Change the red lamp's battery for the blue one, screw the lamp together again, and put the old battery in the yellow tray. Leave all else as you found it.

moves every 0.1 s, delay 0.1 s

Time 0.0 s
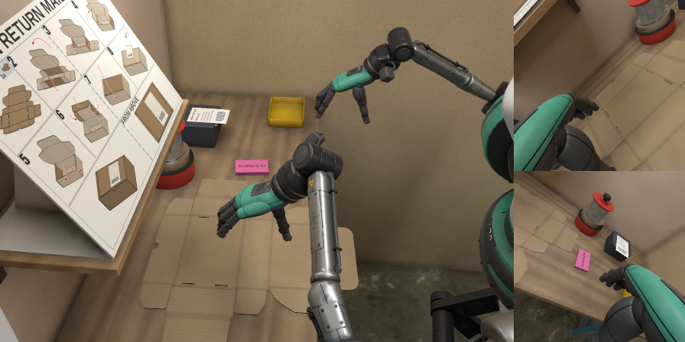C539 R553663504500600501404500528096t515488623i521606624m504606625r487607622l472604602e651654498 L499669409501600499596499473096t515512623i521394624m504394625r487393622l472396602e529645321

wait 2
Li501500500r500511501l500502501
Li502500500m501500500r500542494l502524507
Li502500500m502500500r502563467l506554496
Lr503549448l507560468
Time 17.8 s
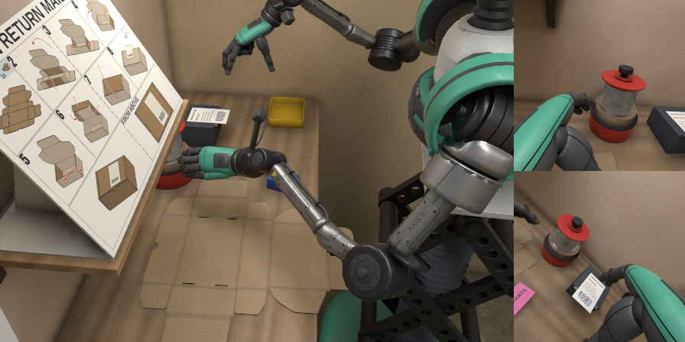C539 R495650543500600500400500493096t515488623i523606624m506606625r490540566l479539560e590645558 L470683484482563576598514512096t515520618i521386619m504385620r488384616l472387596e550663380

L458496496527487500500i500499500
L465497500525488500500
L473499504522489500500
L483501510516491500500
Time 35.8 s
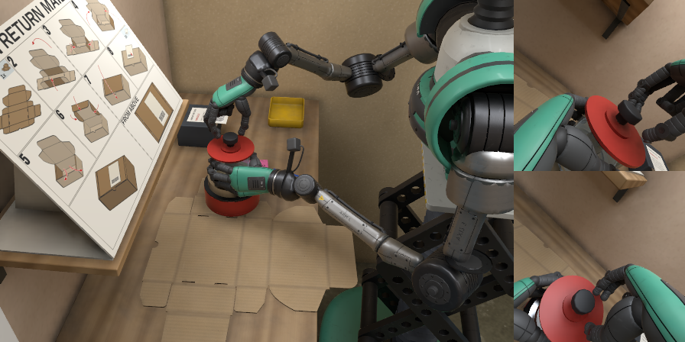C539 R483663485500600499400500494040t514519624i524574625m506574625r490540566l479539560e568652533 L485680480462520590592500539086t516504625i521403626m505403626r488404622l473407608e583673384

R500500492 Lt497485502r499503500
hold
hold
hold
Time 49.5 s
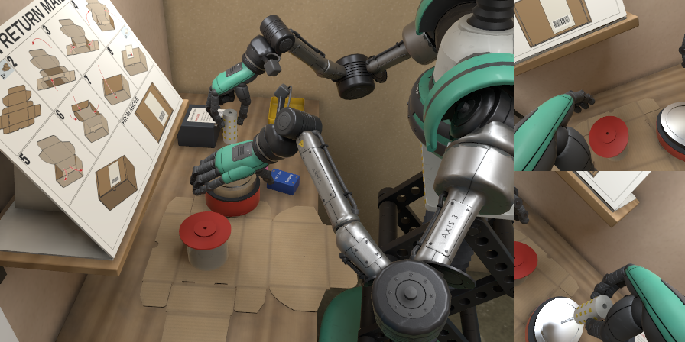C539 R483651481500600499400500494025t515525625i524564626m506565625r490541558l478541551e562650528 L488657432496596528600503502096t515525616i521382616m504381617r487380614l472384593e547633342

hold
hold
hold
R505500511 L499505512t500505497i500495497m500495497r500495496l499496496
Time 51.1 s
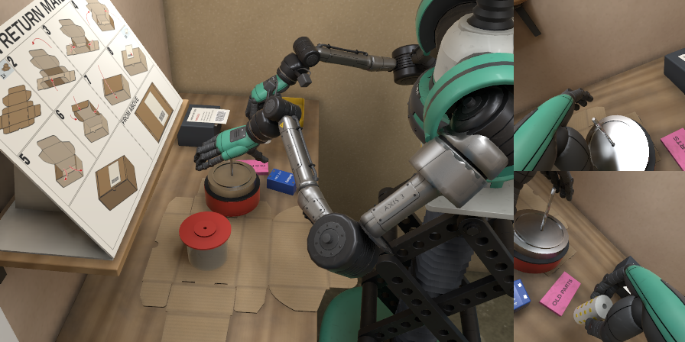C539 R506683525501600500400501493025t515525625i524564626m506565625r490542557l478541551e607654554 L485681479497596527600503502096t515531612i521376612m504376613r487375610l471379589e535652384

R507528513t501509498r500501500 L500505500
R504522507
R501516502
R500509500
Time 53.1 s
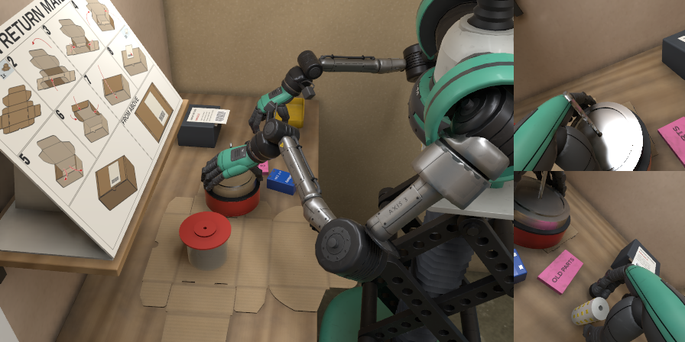C539 R509693531502600500400502493046t515516624i524577626m507577625r490540563l479539556e614653555 L485694479496596527600503501096t515522618i521385619m504389624r488392621l472397603e538656385

R500482500r500500502l500500502 L500500500t500486504i500508503m500504500r500501500
R500493500r500501502l500500502 Li500508503m500505501
L500499500t498492502i500509503m500507501r500502501
L499498500i500510504m500508502r500503501
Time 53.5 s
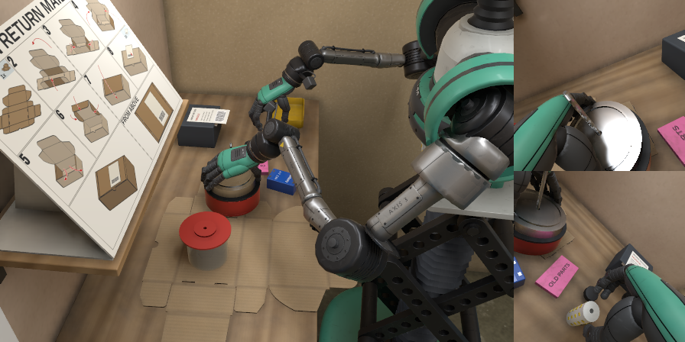C539 R509687531502600500400502493046t515516625i524577626m507577625r490540566l478539559e613651556 L485694479497596527600503501096t516515620i521385619m504388623r488391621l472396602e538656385

L499498500
L500496500t498494501r500504501
L500490500
L500481500
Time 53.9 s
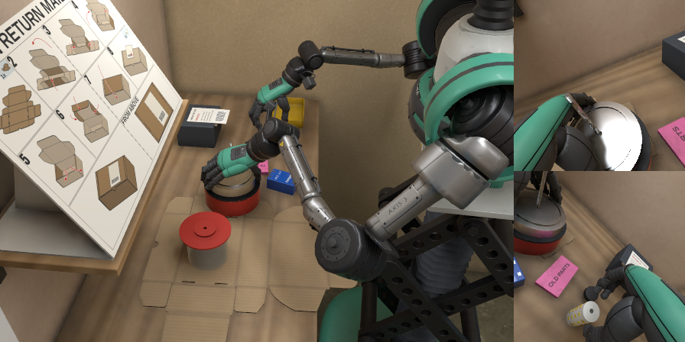C539 R509687531502600500400502493046t515516625i524577626m507577625r490540566l478539559e613651556 L485693479497596527600503501096t516516620i521385619m504388623r487392621l472396602e538656385

L500469500e491491500
L500460500e488489501
L500454500e487488503
L500454500e487489506
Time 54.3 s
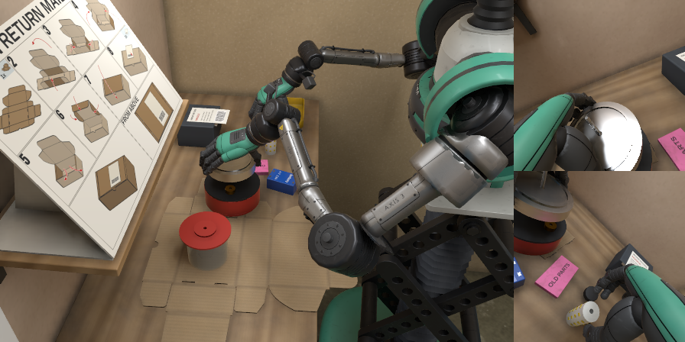C539 R509687531502600500400502493046t515516625i524577626m507577625r490540566l478539559e613651556 L485680479497596528600503501096t515516620i521386619m504388623r487393622l472396602e535653385

L500455500e487488507
L501460500e489488507
L501474500
hold
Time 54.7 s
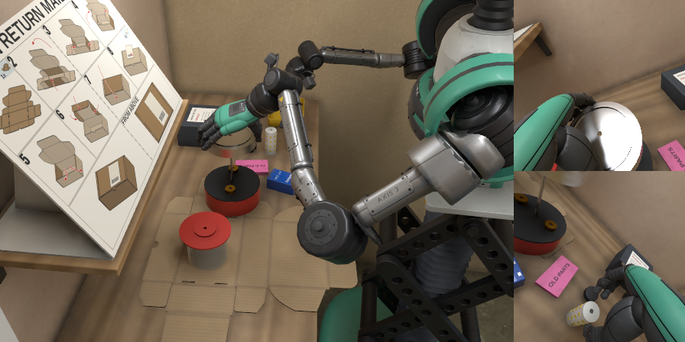C539 R509687531502600500400502493046t515516625i524577626m507577625r490540566l478539559e613651556 L485663479497596527600503501096t515516620i521386619m504388623r487393622l472396602e530648387

hold
Lt498495501i500510503m499509501
R499499498t500503500i499496500m500497500 L500498499
R494498490498500500500t500505500i499494500m500495500 L504489494
R487496479497501500500t500505500i500494500 L509481487
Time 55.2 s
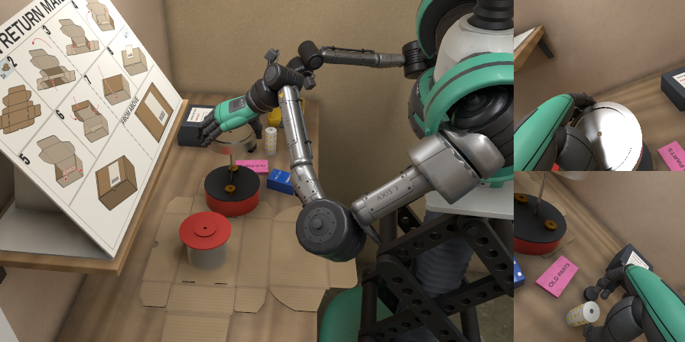C539 R509687531502600500400502493045t515517625i524576626m507576625r490540566l478539559e613651556 L485662479497596527600503501096t515517620i521387620m504389623r487393622l472396602e530647388

R480494467495501500500t500505500m500496500 L515484476501499500500
R475492459494500500500t500504499i500497499r500500499 L521496468
R473492455494500500500t500501500i500499500r500499500 L525516462
R472491455494501501500t500501500 L527533459e529508448
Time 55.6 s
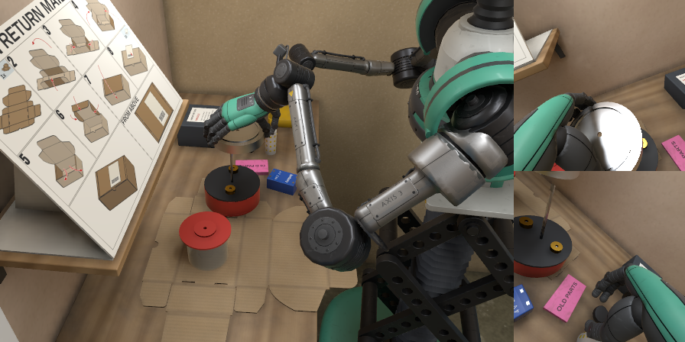C539 R501685519502600493400502494033t515523624i524570625m507571625r490540566l478539559e603656550 L491657471496596528600503502096t515517620i521387619m504389623r487393622l472396602e531648381

R473492455494501501500 L527545460500501500500e535505445
R474494456494500501500 L525550464e538501448
R476499461494500500500r500501500 L523555467501500500500e538497455
R480505468494501500500 L520556470e536493461
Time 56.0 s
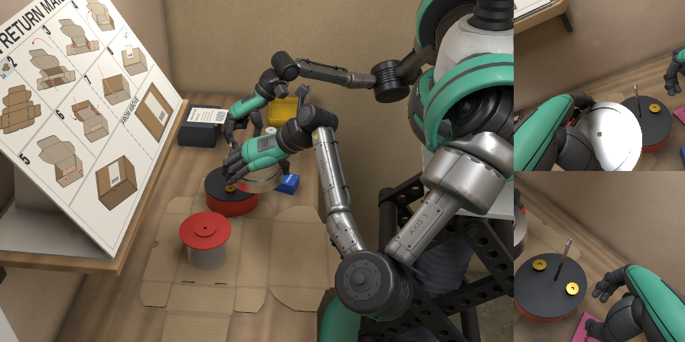C539 R490683500502599485400501494032t515524624i524570626m507570625r490540566l478539559e588660540 L501673454496596529600503501096t515517620i521387620m504389623r487393622l472396602e545650359

R488512480495501500500 L518555473e531492470
R494515491 L516550478e525494478
R499512498499500501500 L512544484500500500500t497494501r501502500e518497486
R500505500 L507536489
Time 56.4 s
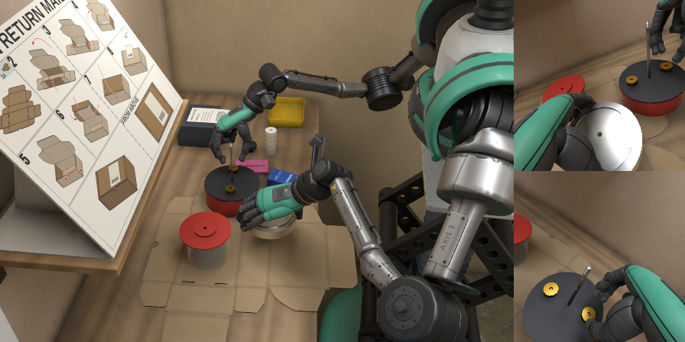C539 R484687491502598478400501495032t515524624i524570626m507570625r490540566l478539559e583662533 L508695443496595530600503502096t515517620i521387620m504389623r487393622l472396602e557647346

L503526494
L501519498500500500500
L500510500r500501500
hold
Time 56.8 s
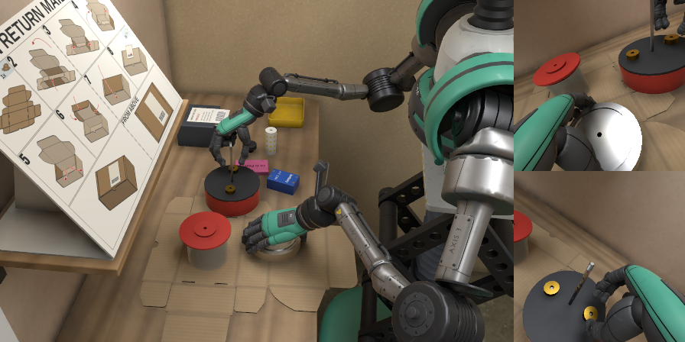C539 R483688491501598478400500495032t515524624i524570626m507570625r490540566l478539559e584662533 L510707440496595530600504502096t514517619i521387620m504389623r488393621l472396602e561648345

hold
Lt499495502m500508502r499501501
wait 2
L500503500t500497501i500504502m500504501
Lt500500499i499500500m500500499r500500499
L500502500t500501499i500499499m500499499r500499500l500499499
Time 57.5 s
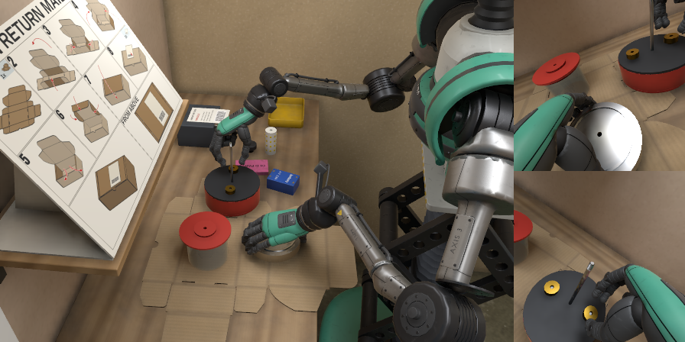C539 R484688491501598478400500495032t515524624i524570626m507570625r490540566l478539559e584662533 L510707440495595530600505502096t515518620i521386619m505389623r488393621l472396602e561648345

L500502500501500499500t499502499i500499499m500499499r500498500l500498499
L499501500t499502499i500498499m500498499r500497500l500497498
L499499500t498502499i500497498m500497498r499497499l500497498
L499492500t501508496i500491493m500489492r499488492l500489491
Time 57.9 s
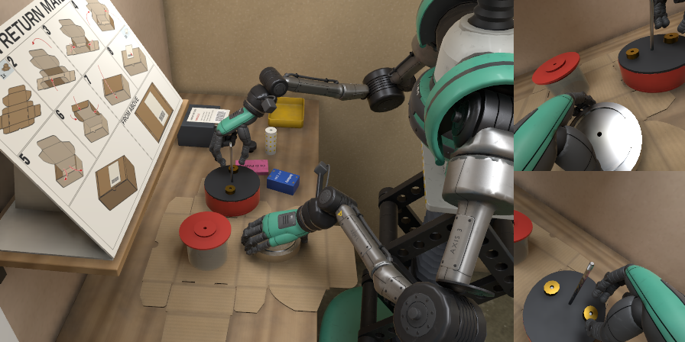C539 R484688491501598478400500495032t515524624i524570626m507570625r490540566l478539559e584662533 L510708440495595530600505502096t514521618i521384618m505387622r489390620l472394601e562648345

L499483500t501509496m500490492r499484488
L500475500t499507495i500495496r499489492
L501473500i500499500r499495496l499495495
L501481500t501501498
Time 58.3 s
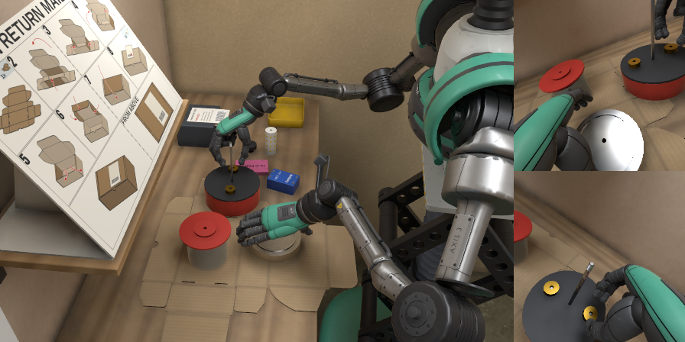C539 R483688491501598478400500495032t515524624i524570626m507570625r490540566l478539559e584662533 L510701440496595531600504502096t514530613i521376612m504376614r488375610l471383592e561646344

L500492500
hold
Ll500498498
hold
Lt500498502i501502502m500501501r500502501
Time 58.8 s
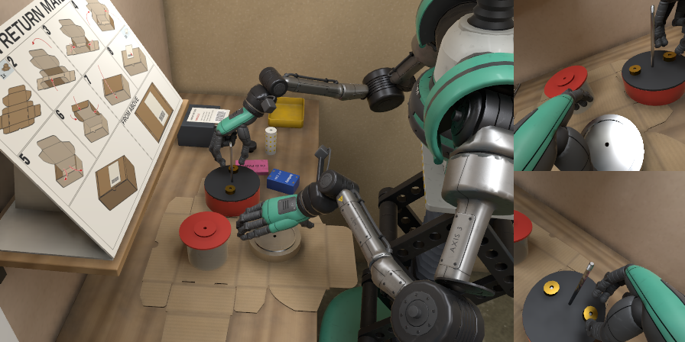C539 R483688491501598478400500495032t515524624i524570626m507570625r490540566l478539559e584662533 L510697440496595531600504502096t515530612i521376613m504376614r487375609l471381590e560645343

Lt500493505i502508506m500505504r500519505l500506505
Lt501488508i502514509m501511508r501565497l503538517
Lt501486508i502513508m502515509r502576471l506571501
Lt500489506i501510506m502512507r502555455l507569467
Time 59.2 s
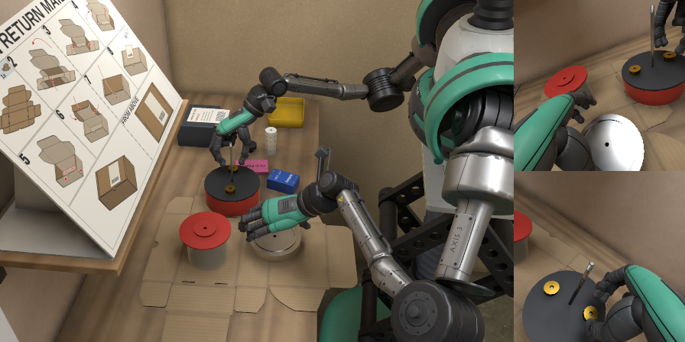C539 R483688491501598478400500495032t515524624i524570626m507570625r490540566l478539559e584662533 L510697440496595531600504502096t516521619i523387620m505384620r488424613l473407604e560645343

Lm501507504r502520466l505538456
Lr501504485l501508471
Ll500500490
L498499502500501500500t500497501i500506501m500503500r500500495l501499496
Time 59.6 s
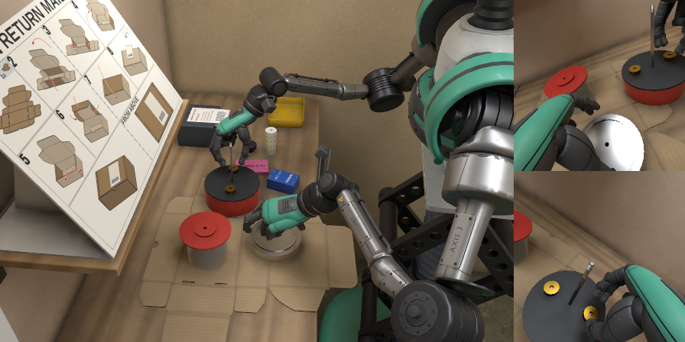C539 R484688491501598478400500495032t515524624i524570626m507570625r490540566l478539559e584662533 L510697440496595531600504502096t515513623i524394624m507393625r490459570l478461562e560645343

L490495510502504499500t500491502i500511501m500509500
L481489519504507499500t500488501i500514500m500512500
L472483528505511498500t500489500i500512500m500512500e476501514
L465479534506513498500t500490500i500512500m500512500e470500519
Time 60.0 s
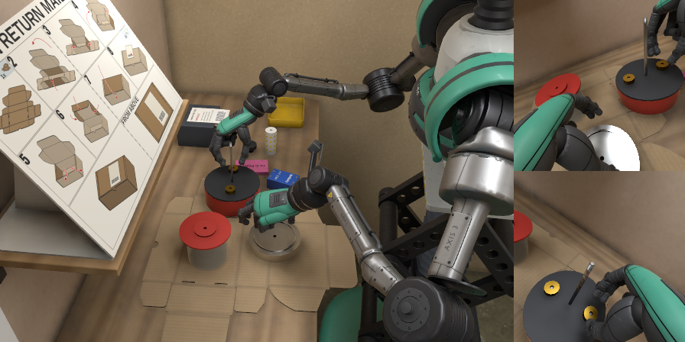C539 R484688491501598478400500495032t515524624i524570626m507570625r490540566l478539559e584662533 L505695446499594534600502495081t515502625i524408625m506404625r490459566l479461559e557646345

L462477537507514498500t500488500i500513500m500512500
L462478538507514498500t500487500i500512500m500512500
L465483536507514498500t500489500i500512500m500512500
L469490532507513498500t500490500i500505500m500512500
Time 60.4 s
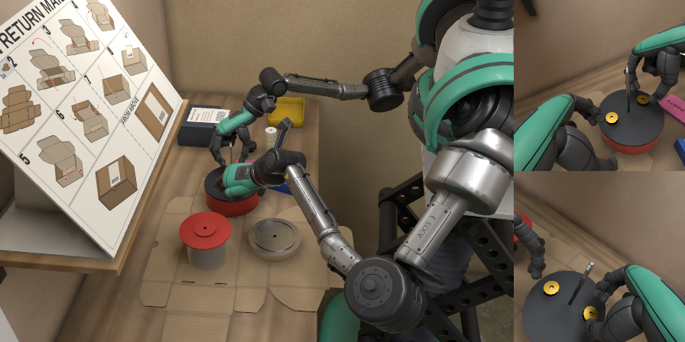C539 R483688491501598478400500495032t515524624i524570626m507570625r490540566l478539559e584662533 L491686461511591541597500475051t515488624i524424625m506420625r490459566l479461559e545646355

L479503520505509498500t500491500i500504500m500505500
L490513509503505499500t500497500m500504500
L498512502502503500500t500497500
L500505500i500502500m500503500
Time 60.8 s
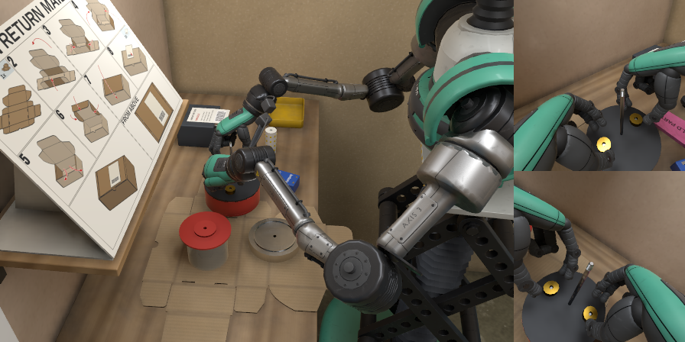C539 R483688491501598478400500495032t515524624i524570626m507570625r490540566l478539559e584662533 L484688469518588545593499464035t515479625i524429625m506428625r490459566l479461559e538646363

Lt500492498i500504499m500504499r500500498l500500499
Lt500499500i500499500m499500500r500501500l500500501
R500501500 L500501499i500498500m500499500
R501509499500502500500 L500508499500499500500r500500501l500500501
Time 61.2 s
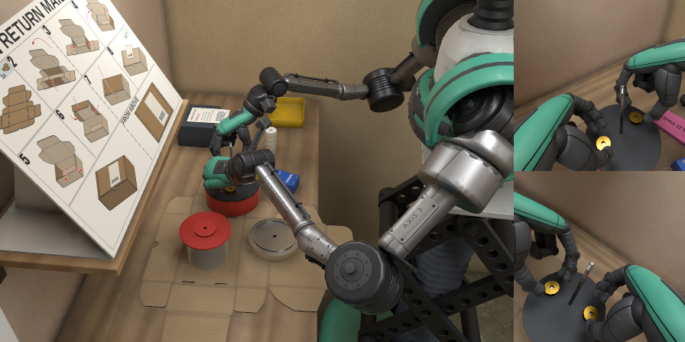C539 R483688491501598478400500495032t515524624i524570626m507570625r490540566l478539559e584662533 L484688469518587545593500463030t515475624i524431625m506431625r490460566l479461559e539646363

R503517499500503500500 L500516499
R503514499500503500500 L501520499500499500500
R501505500 L500517499
L500511500500499500500
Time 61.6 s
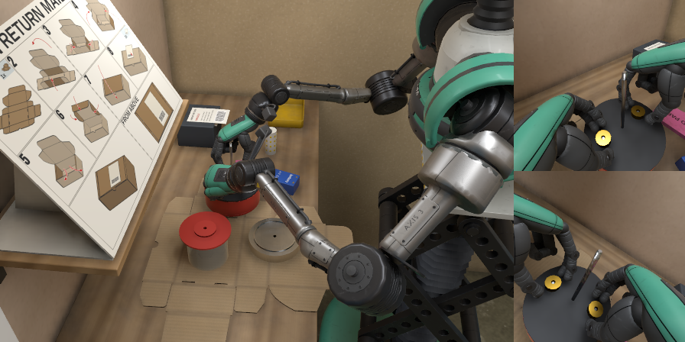C539 R484693491500598478400500499032t515524624i524570626m507570625r490540566l478539559e586664532 L484694469517587546593501464032t515477625i524430625m507431624r490460567l478461560e540648363

hold
Lm499497503
hold
Lm499496504
R499500500 Lt499500500m499495504
R498500500 Lm499494504
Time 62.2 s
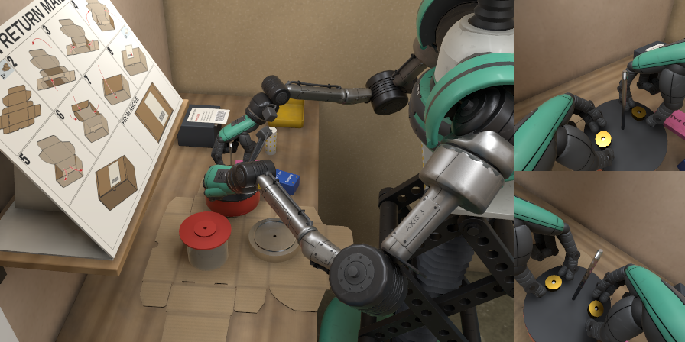C539 R484693491500598478400500499032t515524624i524570626m507570625r490540566l478539559e586664532 L483694469516587547594502465031t515477625i524430625m507432623r490460567l478461560e540649363

hold
L502509499m498493504
hold
Lm498492504
Lm499492504
R498500506 Lm499492505
R498501517 Lm499491505
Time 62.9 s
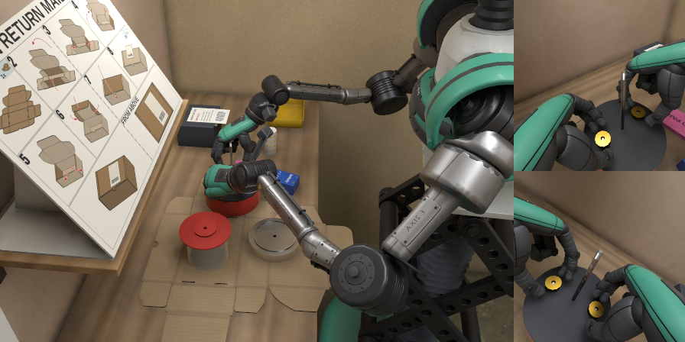C539 R484693491500598478400500499032t515524624i524570626m507570625r490540566l478539559e586664532 L484694469516587547594502465032t515477625i524430625m506431624r490460567l478461560e541649363

R501501520500499500500
R509501512
R511500493 Lm500490504
R507500471
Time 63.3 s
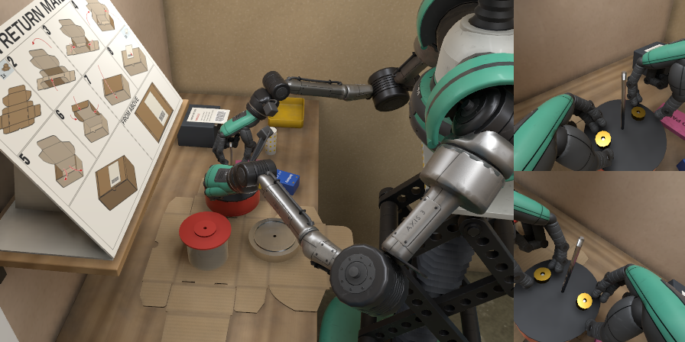C539 R486693496500598478400499498031t515524624i524570626m507570625r490540566l478539559e588663535 L484694469515587547594502465032t515477625i524430625m506432625r490460567l478461560e541649363

R495501465 Lm500489504
R480501476i500494499
R475501501 Lm499488504
R483500525i500500499 Lm499488504
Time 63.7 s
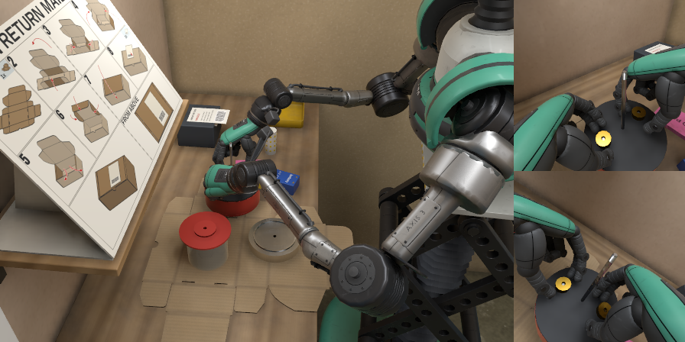C539 R484693486500598478400499498032t515524624i524570626m507571625r490540566l478539559e585664530 L484694469515587547594502465032t515477625i524430625m507431625r490460567l478461560e541649363

R501501532i500501500
R518501526i500501500
R523501501t496503499
R515501474
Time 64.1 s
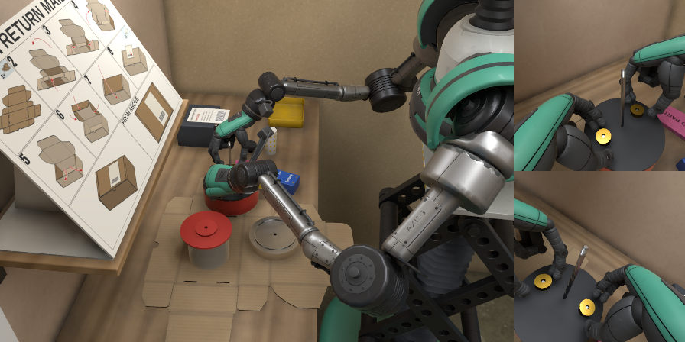C539 R484693496500598478400499498033t516523625i524570625m507570625r490540566l478539559e587663534 L484694469515587547593502465033t515477625i524430625m507429625r490460567l478461560e541649363

R498501465
R481501475t501500500i500491499 Lm498490504
R475501500i500497500m500495499
R482500524i500499500m500499500
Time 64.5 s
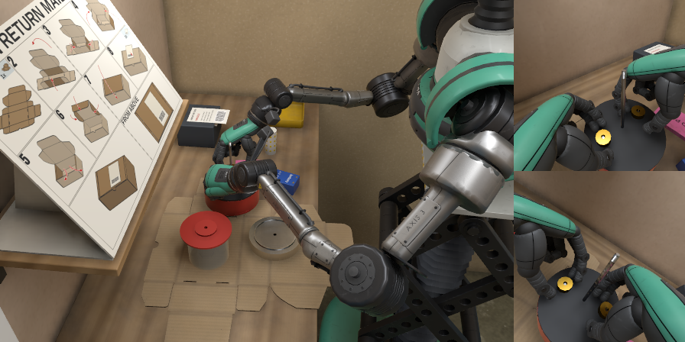C539 R484693486500598478400499498032t515524624i524570625m507571625r490540566l478539559e585664530 L484694469515587547593502465033t515477625i524430625m507429625r490460567l478461560e541649363

R500501532i500501500
R518500526500500500500t495502500
R523500502t494504500 Lm498492503
R515501474t499501500
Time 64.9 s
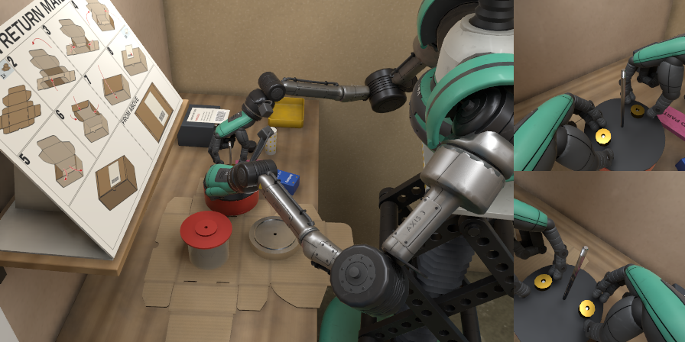C539 R484693496500598478400499498033t516522624i524570625m507570625r490540566l478539559e587663534 L484693469515587547593503464033t515477625i524430625m507428626r490460567l478461560e541649363

R497501465 Lm498492503
R480502475i500492500
R475501500i500498500m500495499
R483500524m500499500
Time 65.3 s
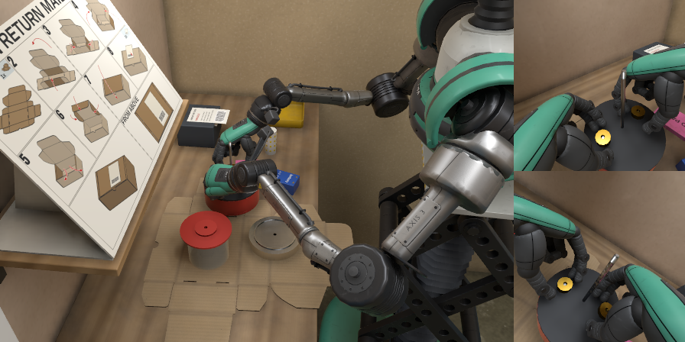C539 R484693487500598478400500498032t515523624i524570625m507571626r490540566l478539559e585664529 L484693469515587547593503464033t515477625i524430625m506429625r490460567l478461560e541649363

R501501532
R519501526
R523500501t495505499 Lm498493503
R515501473 Lm498493503
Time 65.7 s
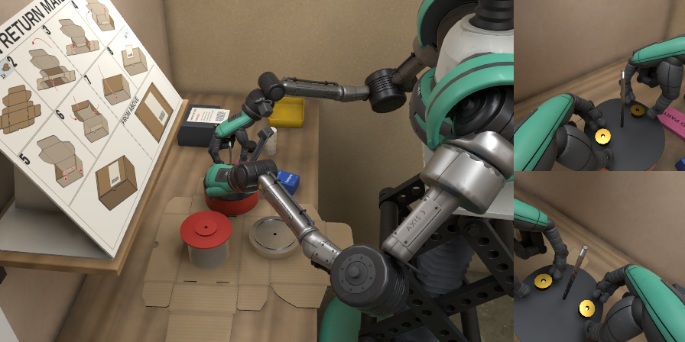C539 R484693496500598478400500498033t516522625i524570625m506570626r490540566l478539559e587663534 L484693469516587547593503464033t515477625i524430625m506428625r490460567l478461560e541649363

R497501464t500501500
R480502476t501500500i500493499 Lm499493503
R475501501i500498500m500496499
R483500525i500501500
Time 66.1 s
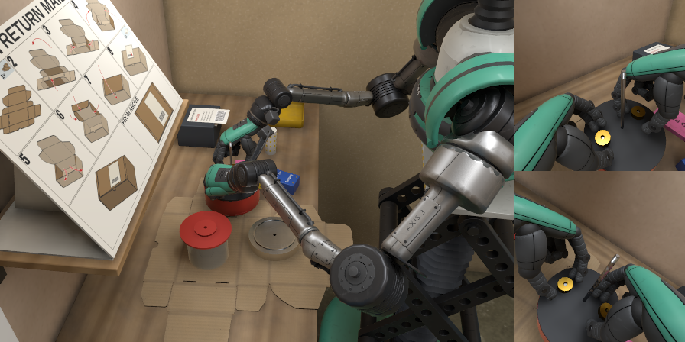C539 R484693486500598478400500498032t515524624i524570625m506571626r490540566l478539559e585664529 L484694469516587547593503464033t515477625i524430625m506429625r490460567l478461560e541649363

R501501531i500501500
R518500526t494502500
R523500502t494505499 Lm498495503
R515501474t498501500
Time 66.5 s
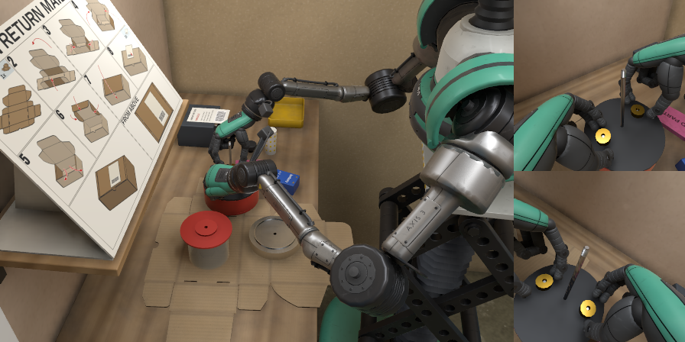C539 R484693496500598478400500498033t516522624i524570625m506570625r490540566l478539559e587663533 L484694469516587547593503464034t515477625i524430625m507428625r490460567l478461560e541649363

R498501464t500501500 Lm498495503
R480501475t501500500i500493499m500499500
R475501501
R483500525
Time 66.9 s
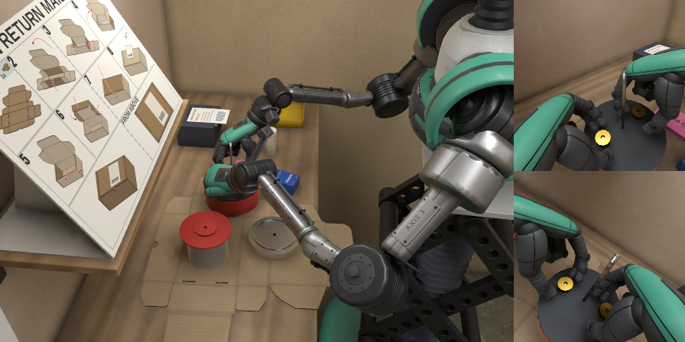C539 R484693486500598478400500498032t514524624i524571625m506571626r490540566l478539559e585664529 L484693469515587547593503464033t515477625i524430625m506429625r490460567l478461560e541649363

R501501531i500501500
R518500526t494502500
R523501502t494505499
R515501474t499502500
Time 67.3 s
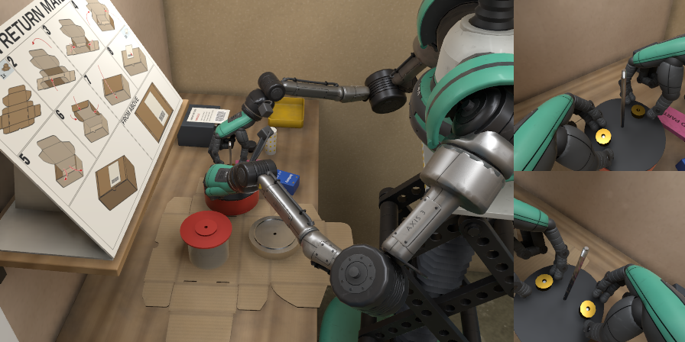C539 R484693496500598478400500498033t516522625i524571625m506570626r490540566l478539559e587663533 L484693469515587547593503464033t515477625i524430625m506428626r490460567l478461560e541649363

R497501464i500497500 Lm498495503
R480501476t501500500i500493499
R475501501i500498500m501496499
R483500525 Lm499495503
